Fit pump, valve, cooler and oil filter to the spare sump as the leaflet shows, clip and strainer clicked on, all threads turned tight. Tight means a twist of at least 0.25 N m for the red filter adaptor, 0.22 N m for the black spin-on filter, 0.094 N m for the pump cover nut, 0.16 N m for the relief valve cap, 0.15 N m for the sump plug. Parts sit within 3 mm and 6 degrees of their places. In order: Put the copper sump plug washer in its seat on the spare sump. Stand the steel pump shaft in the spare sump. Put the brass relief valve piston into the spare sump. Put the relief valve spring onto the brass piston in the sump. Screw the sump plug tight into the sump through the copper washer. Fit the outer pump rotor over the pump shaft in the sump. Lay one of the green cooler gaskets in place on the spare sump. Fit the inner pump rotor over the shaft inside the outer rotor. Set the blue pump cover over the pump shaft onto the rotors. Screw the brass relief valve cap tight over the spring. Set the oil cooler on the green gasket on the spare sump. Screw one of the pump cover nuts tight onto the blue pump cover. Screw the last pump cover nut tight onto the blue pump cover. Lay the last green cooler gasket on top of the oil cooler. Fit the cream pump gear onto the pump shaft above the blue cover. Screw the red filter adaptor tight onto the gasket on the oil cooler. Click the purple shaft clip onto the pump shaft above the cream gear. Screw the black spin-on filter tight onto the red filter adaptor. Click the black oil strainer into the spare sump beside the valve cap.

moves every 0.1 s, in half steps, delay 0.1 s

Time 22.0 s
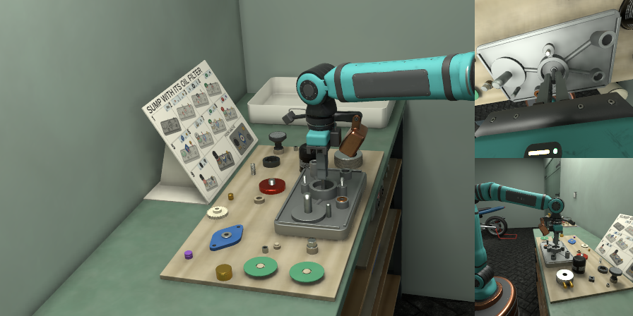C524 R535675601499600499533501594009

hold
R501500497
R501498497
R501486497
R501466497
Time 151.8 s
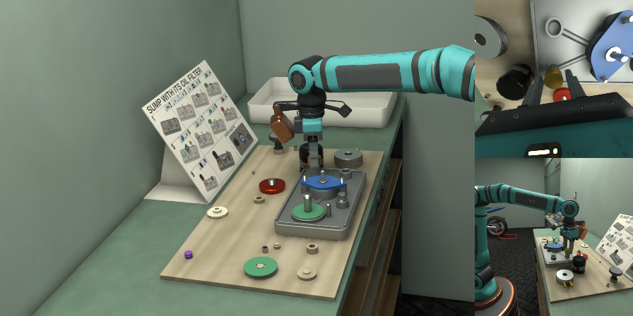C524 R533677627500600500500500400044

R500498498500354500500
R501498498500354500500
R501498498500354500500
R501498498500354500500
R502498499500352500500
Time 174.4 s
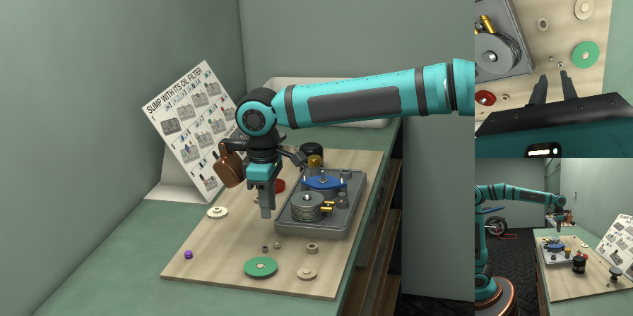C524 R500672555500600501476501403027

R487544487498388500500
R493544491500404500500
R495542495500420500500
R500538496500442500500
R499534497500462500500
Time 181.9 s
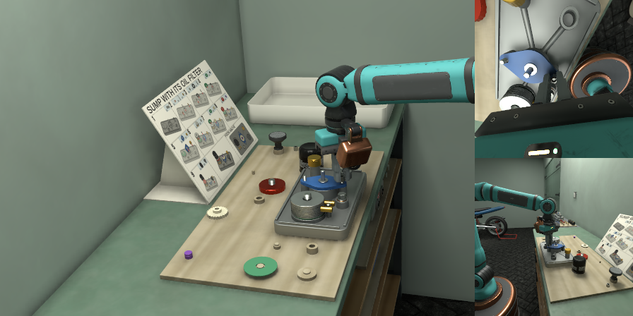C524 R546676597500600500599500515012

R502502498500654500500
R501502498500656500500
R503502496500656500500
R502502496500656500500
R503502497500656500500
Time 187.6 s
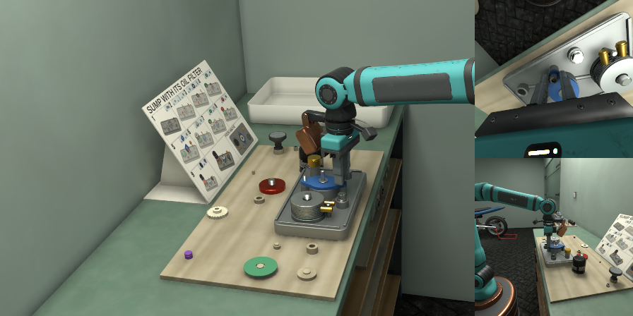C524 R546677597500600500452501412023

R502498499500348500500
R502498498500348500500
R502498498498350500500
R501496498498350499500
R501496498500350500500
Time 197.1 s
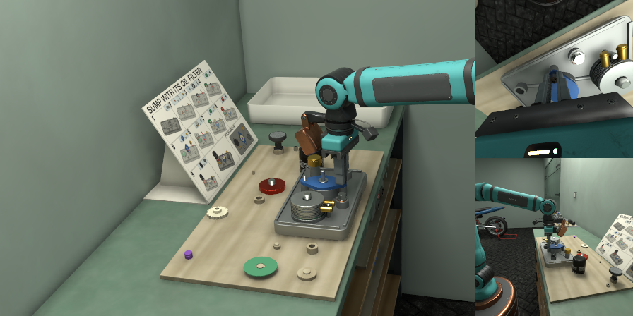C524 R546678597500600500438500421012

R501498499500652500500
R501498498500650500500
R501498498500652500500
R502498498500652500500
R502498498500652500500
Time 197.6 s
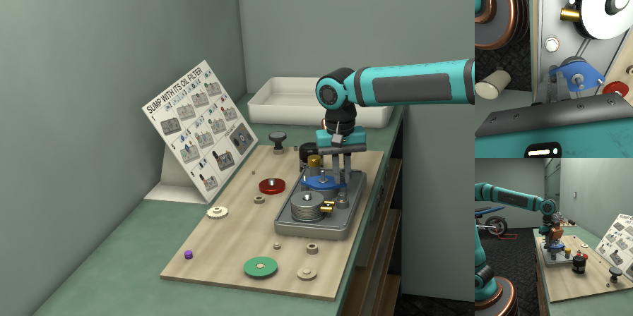C524 R546678597500600500400500510012

R502498498500652500500
R501498497500650500500
R501498497500650500500
R501498499500650500500
R501498498500652500500
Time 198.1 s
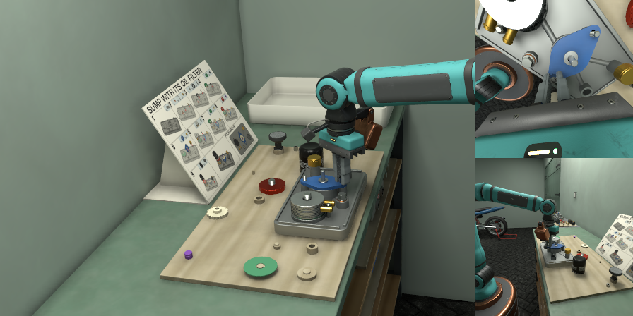C524 R546678597500600500455500589012

R501498498500652500500
R500498498500644500500
R500498498500608500500
hold
hold
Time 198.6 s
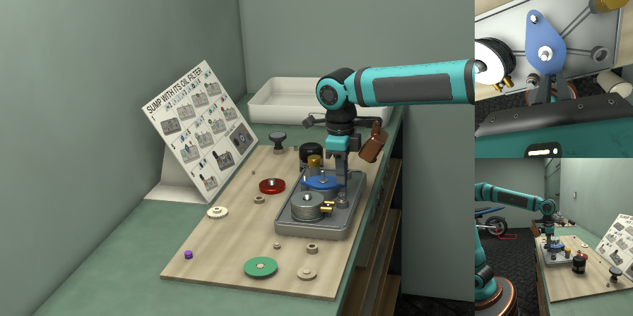C524 R546678597500600500538500592012

hold
hold
hold
R502498499500500500500
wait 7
R502498499500494500511
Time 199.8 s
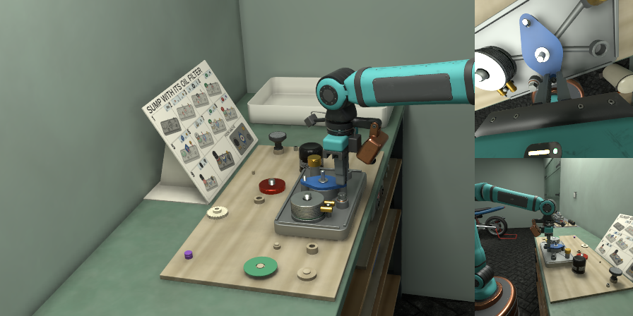C524 R546678597500600500549500587012

R502498499500458500500
R501496497500414500500
R501496497500378500500
R501496497500360500500
R502498498502352500500
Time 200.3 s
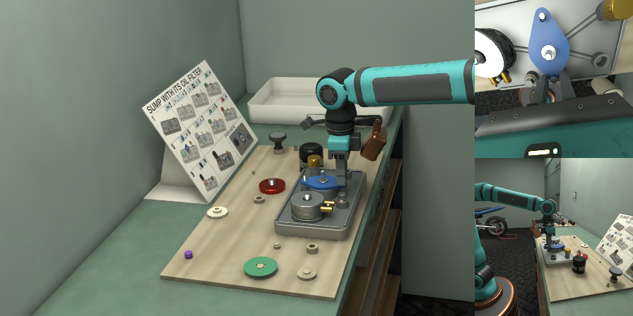C524 R546678597500600500518500598023

R502498498502350500500
R500498498502348500500
R501498498500350500500
R501498498500348500500
R501498499500348500500
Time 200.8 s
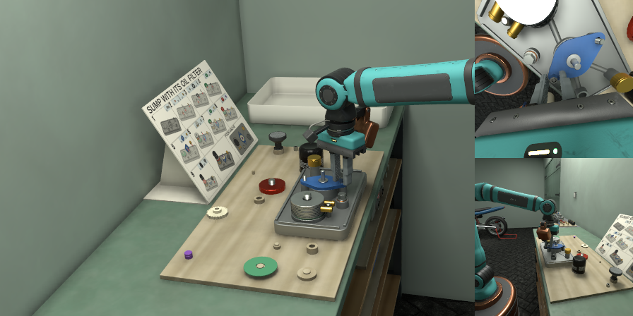C524 R546678597500600500428500569023

R502498499500348500500
R502496499500348500500
R502498498500350500500
R502498498500350500500
R502498499500350502500
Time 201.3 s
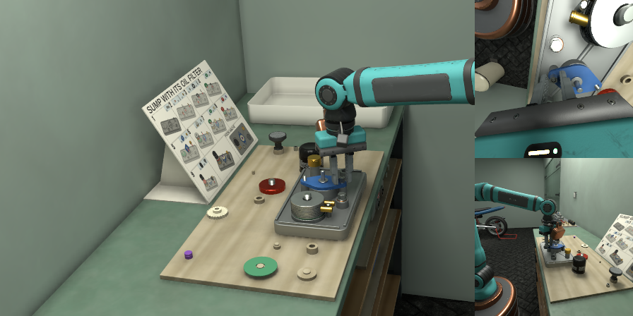C524 R546678597500600500401500485023

R501496498499348502500
R501496498500348500500
R501498499500348500500
R502498499500348500500
R502498499500348500500
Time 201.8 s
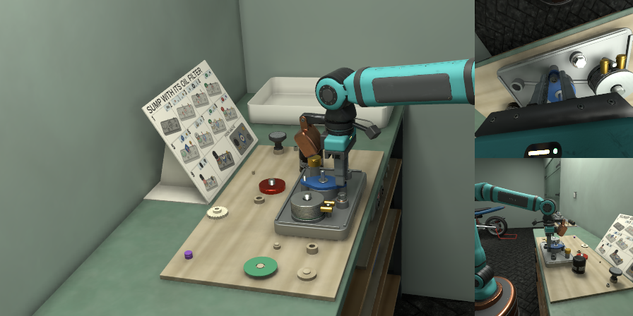C524 R546678597500600500469500405023

R502498498500348500500
R502498498500348500500
R501498498500348500500
R501498498500350500500
R501498498500350500500
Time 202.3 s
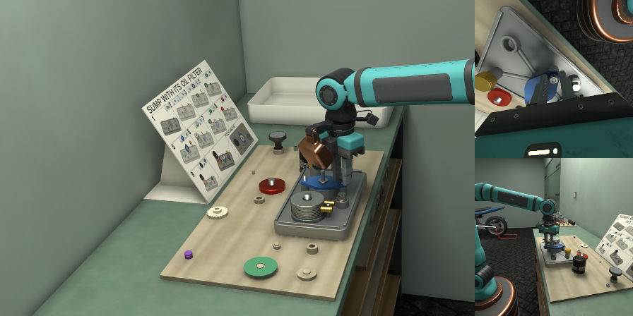C524 R546678597500600500564500423023

R502498499500354500500
R502496499500388500500
hold
R502496498500470500500
R502498498
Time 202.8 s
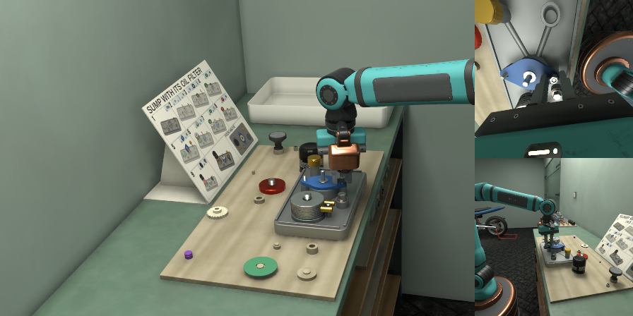C524 R546678597500600500600500497023

hold
hold
R502498498500546500477
R502498498500590500500
R502498498500628500500
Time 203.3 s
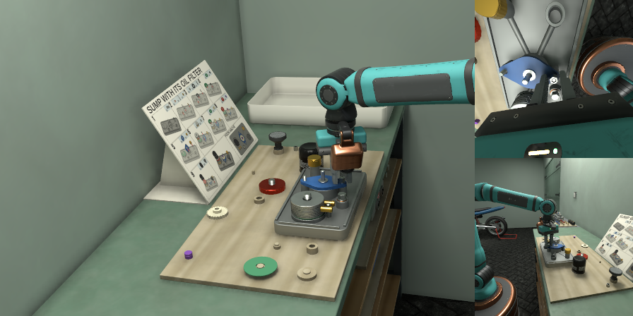C524 R546678597500600500600500498015

R502498498500644500500
R501498497500650500500
R501498497500652500500
R501498499500652500500
R501498498500646500500
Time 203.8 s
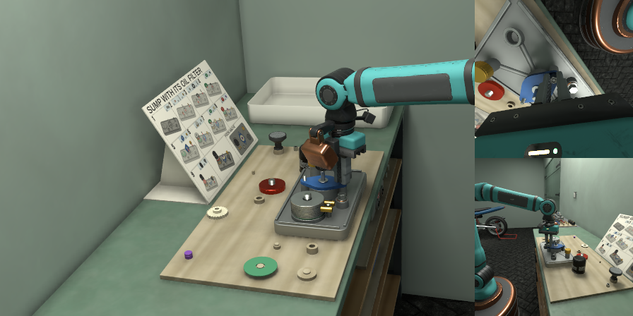C524 R546678597500600500560500420012

R501498498500622500500
R500498498500592500500
R500498498500568500500
R502498498500556500500
R502498498500552500500
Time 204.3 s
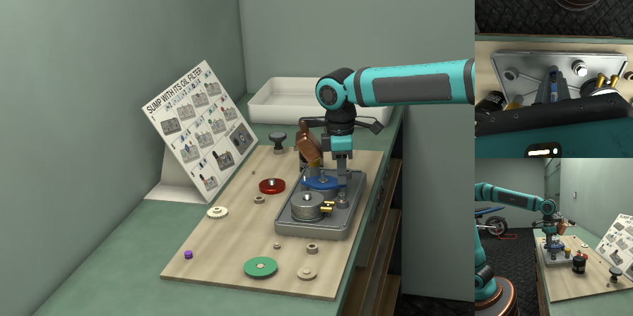C524 R546678597500600500487500401012

R502498498500556500500
R501498498500580500500
R501498497502608499500
R502498499502632499500
R502498499503644501500
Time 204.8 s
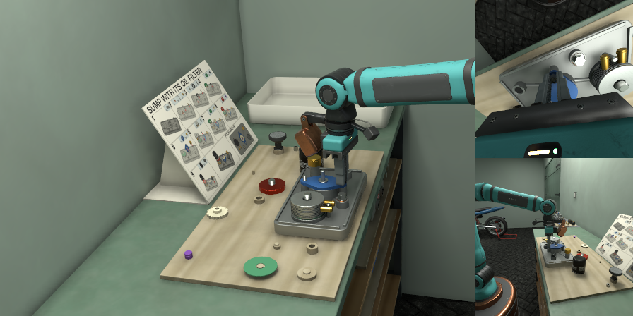C524 R546678597500600500444500417012

R501498499501650501500
R501498498502646501500
R501498498500622500500
R500498498500594500500
R502498498500570500500
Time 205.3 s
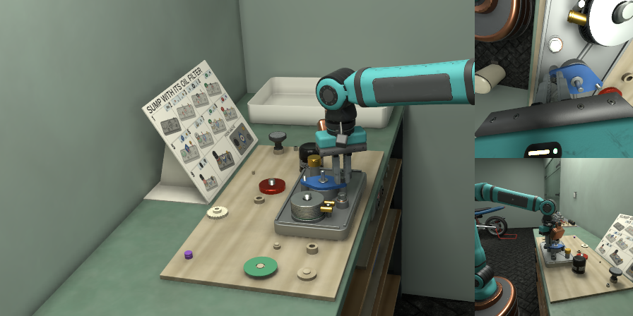C524 R546678597500600500400500497012

R502498498500556500500
R502498498500552500500
R502498500500554500500
R502498499500580500500
R502498499500608500500
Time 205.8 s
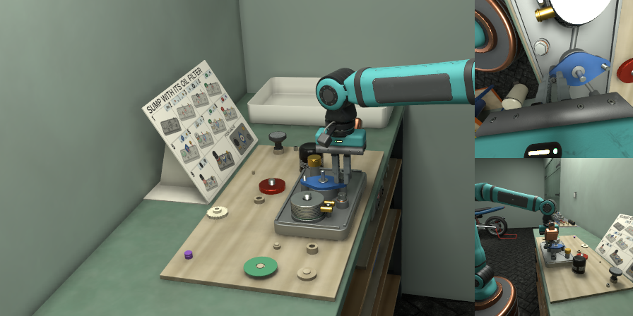C524 R546678597500600500407500538012

R502498499500634500500
R502498499500640500500
R501498499500620500500
R501498498500592500500
R501498498500568500500
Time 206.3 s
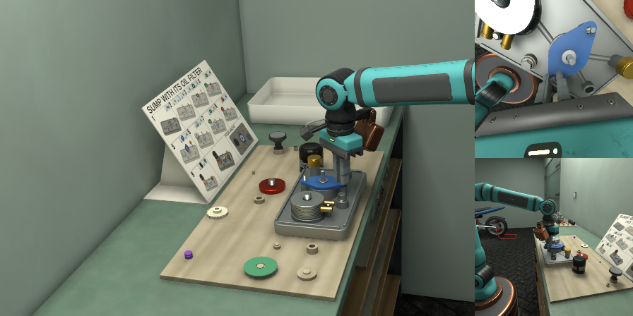C524 R546678597500600500462500592012

R502498499500558500500
R502498498500552500500
R502498498500556500500
R502498498500580500500
R502498498500602500500
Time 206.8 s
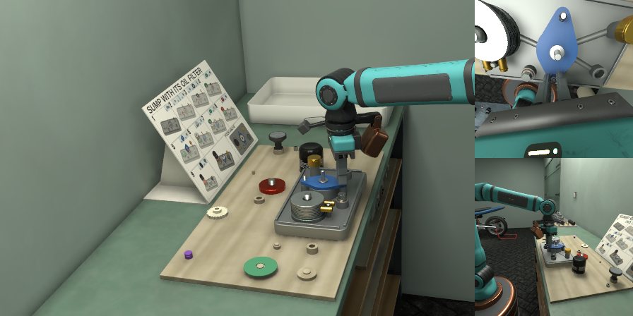C524 R546678597500600500499500600012

R502498498500588500500
R501498498500556500500
hold
R502498499500510500500
hold
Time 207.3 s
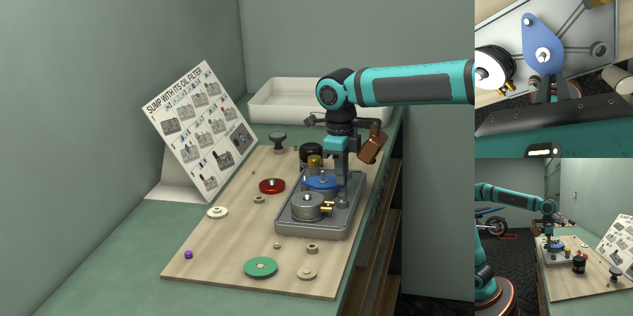C524 R546678597500600500548500588012

hold
hold
R502498499500454500511
R502498499500410500500
R502498499500372500500
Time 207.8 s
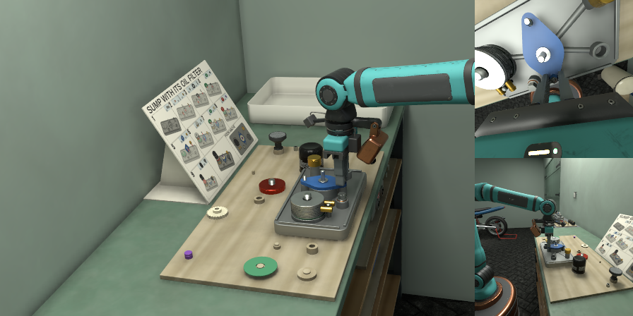C524 R546678597500600500541500591023

R501498497500356500500
R502498498500350500500
R502498498500348500500
R500498498500348500500
R501498498502348501500
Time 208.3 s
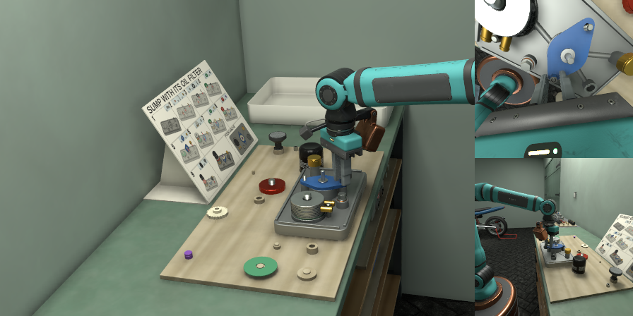C524 R546678597500600500450500587023

R500498497502350501500
R502498496501350501500
R502498496500348500500
R501498497500348500500
R502498498500348500500
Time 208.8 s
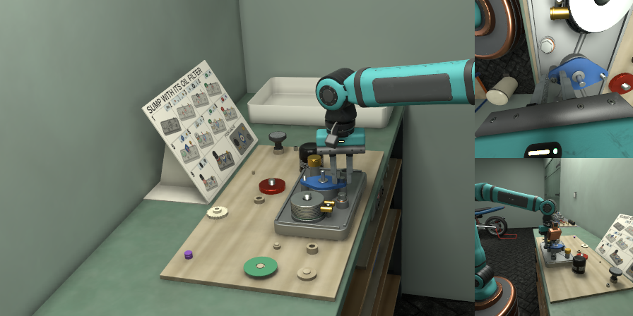C524 R546678597500600500400500504023

R502498498500348500500
R502498499500348500500
R503498499500348500500
R501498498500348500500
R502498499500350500500
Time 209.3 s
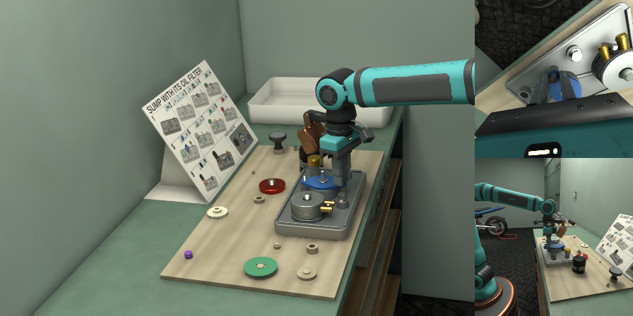C524 R546678597500600500435500424023

R502498499500350500500
R501498497500348500500
R502498498500348500500
R502498498500348500500
R503498499500348500500
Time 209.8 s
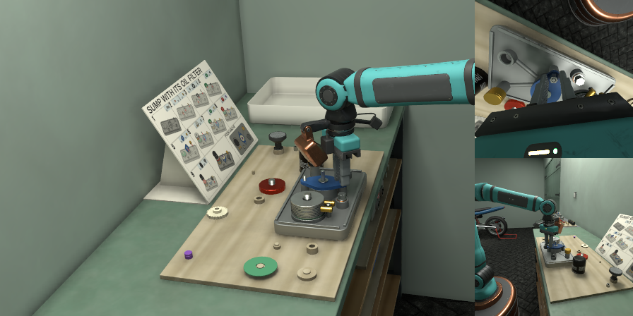C524 R546678597500600500530500405023

R501498498500348500500
R501498498500348500500
R502498499500356500500
R502498499500394500500
R501498498499438498500
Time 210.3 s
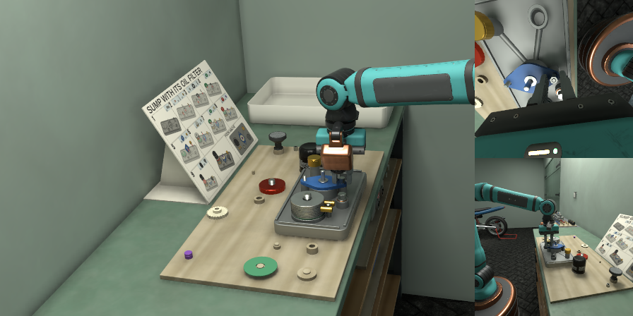C524 R546678597500600500598501482023

hold
hold
R502498498500498500500
hold
hold
R502498498500544500477
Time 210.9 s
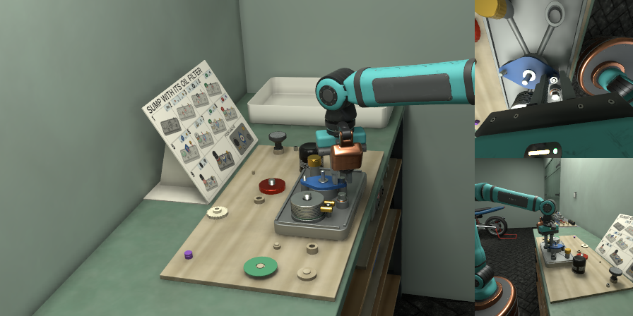C524 R546678597500600500600500501023

R502498498500590500500
R500498498500630500500
R502498498500646500500
R502498499500652500500
R502498499500648500500
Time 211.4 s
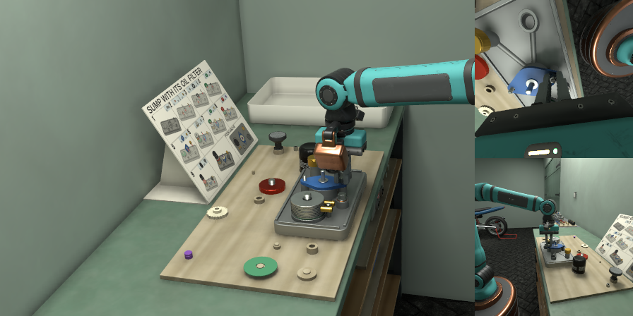C524 R546678597500600500586500449012

R501498499500624500500
R501498498500594500500
R501498498500570500500
R503498499500558500500
R502498499500554500500
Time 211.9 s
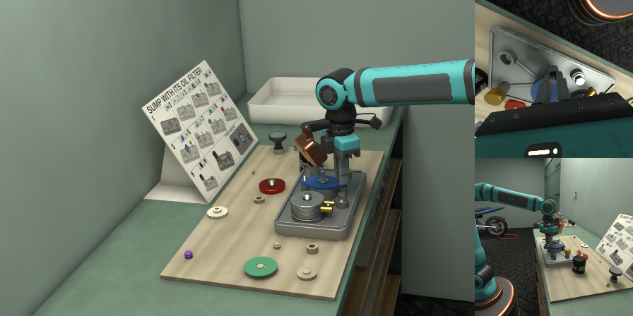C524 R546678597500600500525500403012

R502498498500556500500
R502498498500580500500
R502498498500606500500
R502498498500604500500
R502498498500588500500
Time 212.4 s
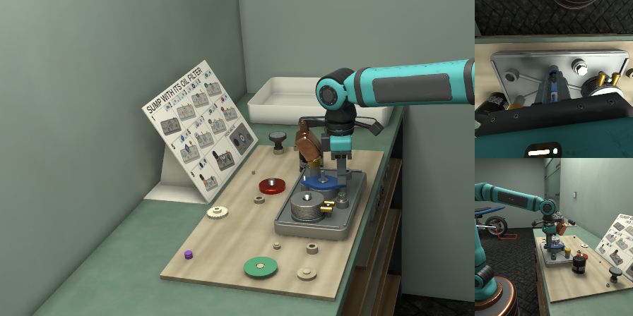C524 R546678597500600500479500402012

R501498497500568500500
R502498499500558500500
R502500499500552500500
R502500499500556500500
R502500499500582500500
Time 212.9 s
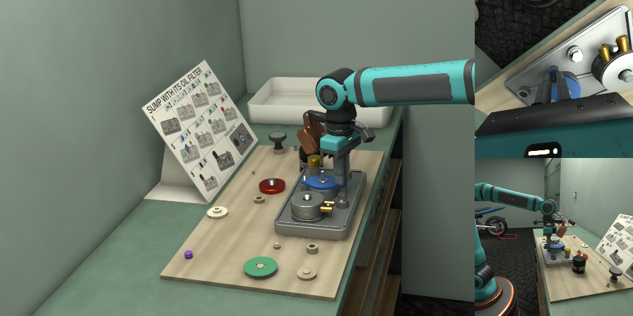C524 R546678597500600500435500424012

R501500499500606500500
R501500498500604500500
R501500498500588500500
R501500498500568500500
R501500498500558500500
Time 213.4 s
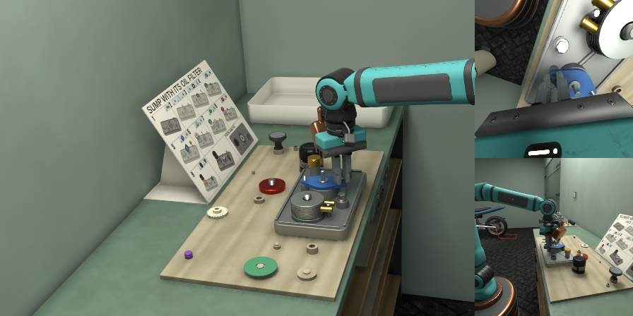C524 R546678597500600500405500468012

R502500498500552500500
R502500498500550500500
R502500498500550500500
R502500498500548500500
R502500498500546500500
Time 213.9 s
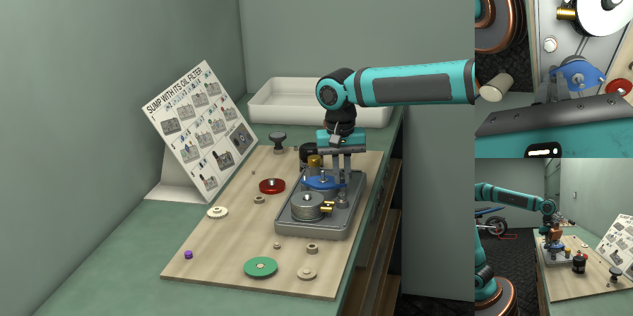C524 R546678597500600500400500509012

R502500498500546500500
R502500498500546500500
R501500498500544500500
R501500497500536500500
R501500497500528500500
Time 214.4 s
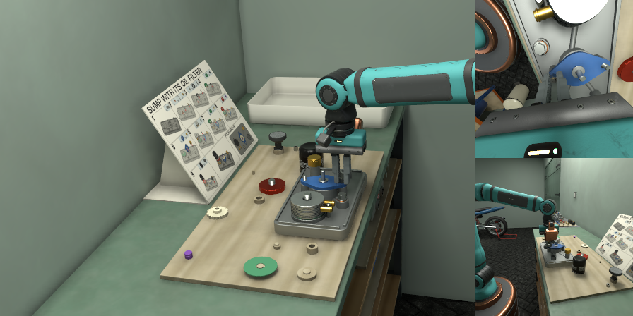C524 R546678597500600500408500539012

R501500497500520500500
R501500497500518500500
R501500497500516500500
R501500497500516500500
R502500499500524500500
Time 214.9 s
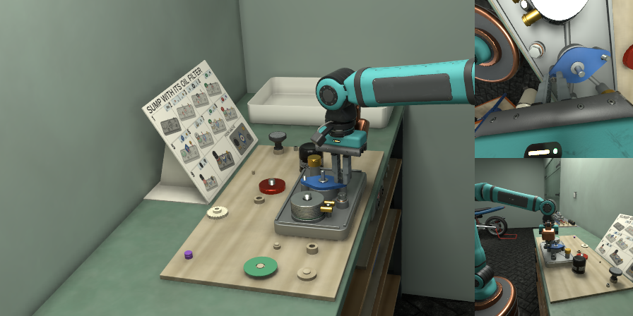C524 R546678597500600500415500553012

R502498499500498500500
hold
hold
hold
hold
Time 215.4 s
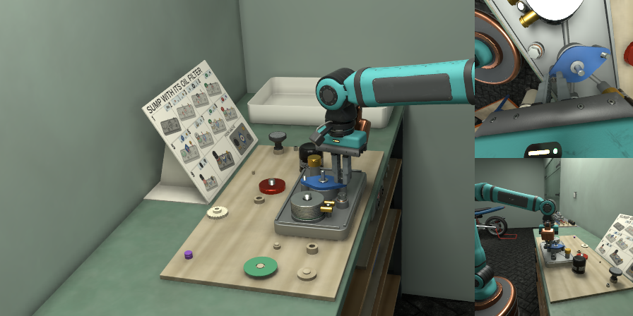C524 R546678597500600500417500555012

R501498497500514500500
R501498497500530500500
R501498497500530500500
hold
R502498499500510500500
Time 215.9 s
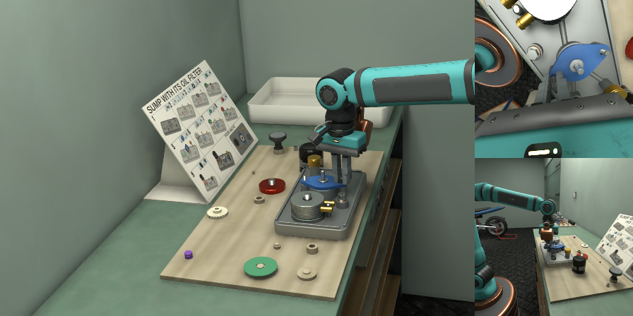C524 R546678597500600500422500563012

hold
hold
hold
R502498499500514500500
R502498499500524500500
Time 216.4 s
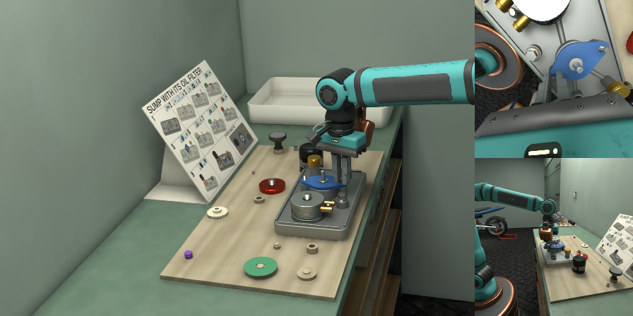C524 R546678597500600500425500566012

R501498499500524500500
hold
hold
hold
hold
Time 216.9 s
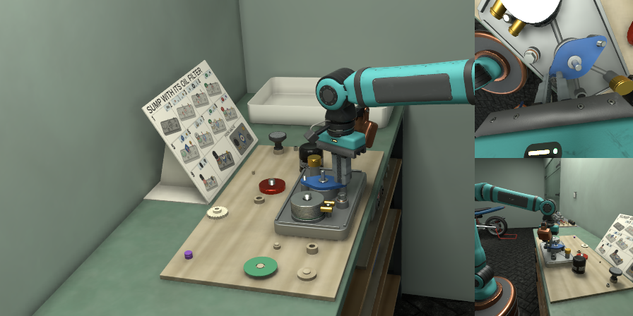C524 R546678597500600500432500573012

R501498499500502500510
R501498499500502500509
hold
hold
R501494499
R500476500
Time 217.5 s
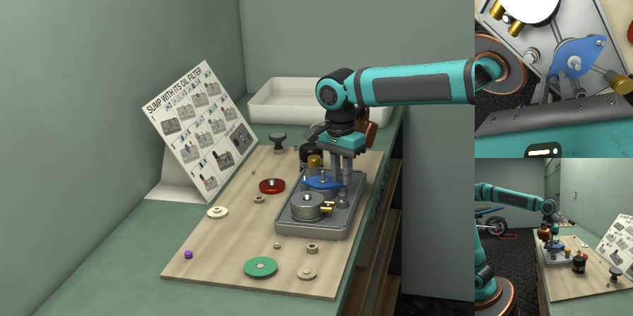C524 R546678597500600500433500574021

R499458507
R492450539501502501500
R484458577500504500500
R475472620500508500500
R468486649500510500506
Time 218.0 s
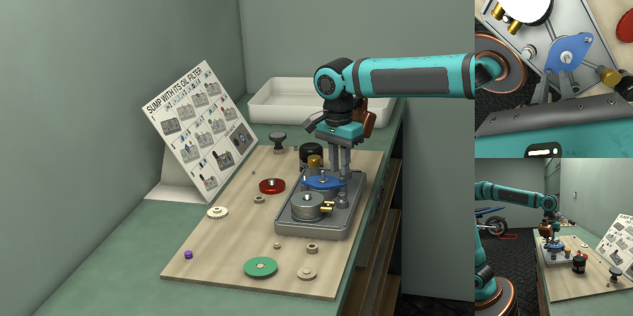C524 R545672601500600500433500574021

R465494667500512500500
R462496673502514501500
R463498677502514501500
R461498676502514501500
R463498676501514498500
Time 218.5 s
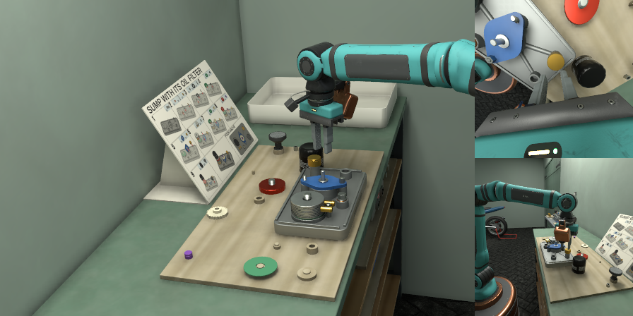C524 R538670632500600500439500579027

R462498676501514498500
R464500675503514500500
R462508673502514501500
R465522659502512501500
R469542639502510501500
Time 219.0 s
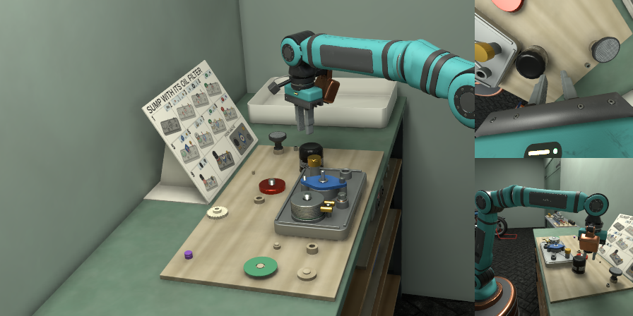C524 R530670666500600500447500585027

R476558605502508501500
R484568570502506501500
R492564537
R497552517
R500532504500502500500
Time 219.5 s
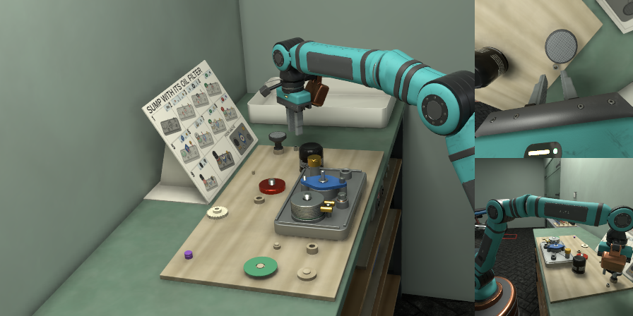C524 R526680686500600500451500587027

hold
R501506498
hold
hold
hold
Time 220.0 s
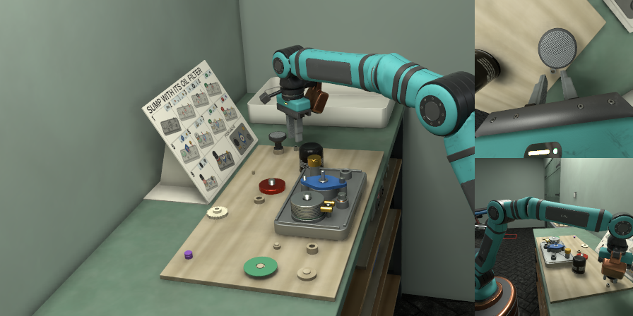C524 R525686688500600500452500588027

R500512496500496500500
R500526496500494500500
R498538495
R500538496502496501500
R500530496
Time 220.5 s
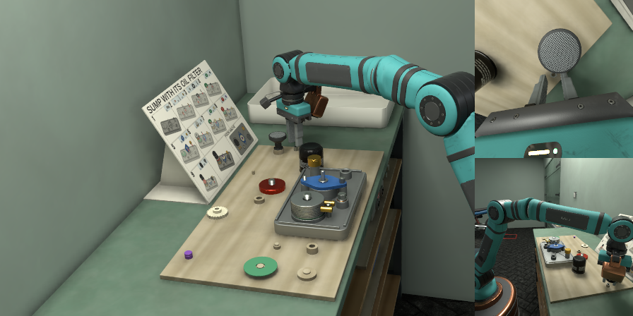C524 R525689687500600500450500587027

R502518497
R501508498
R501502498500500500473
hold
hold
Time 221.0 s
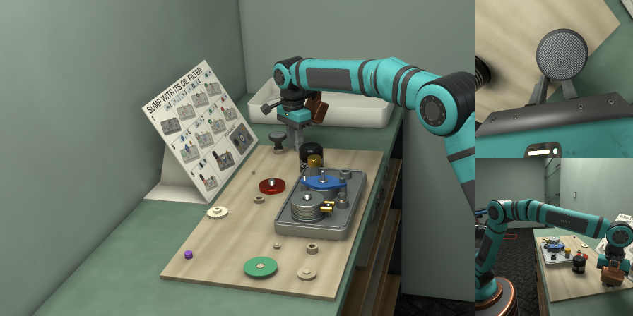C524 R525694687500600500449500586027

hold
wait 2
R501478498
R502454497500496500500
R501424494500480500500
R503402488500458500500
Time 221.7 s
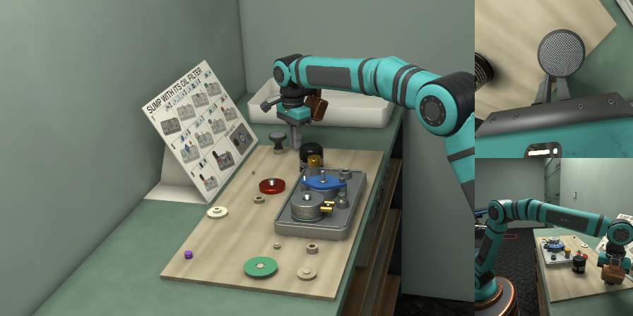C524 R525690687500600500449500586012

R500396469500426500500
R501402450500398500500
R500420429500378500500
R501438416500370500500
R502458412500366500500
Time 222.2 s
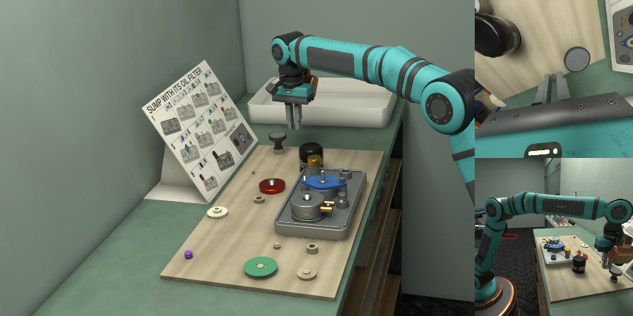C524 R525674681500600500415500553012

R502472413500364500500
R501484414500364502500
R500490416500362502500
R501494417500362500500
R501494420500362500500
